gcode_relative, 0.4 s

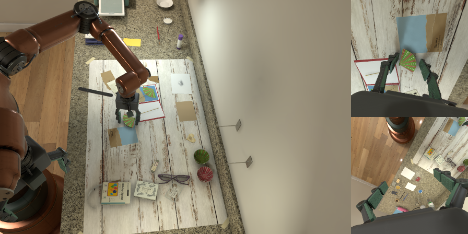R 510 19 487, 0 0 -100, 0 100 0, 138. L 316 524 22, 0 0 -100, -83 -56 0, 68. Camera 846 -28 1197, -26 50 -82, 79 60 12

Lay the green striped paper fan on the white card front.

T2 G91 G1 X0.4 Y0.6 Z0.4 A0.0 B0.0 C0.0 S46.0
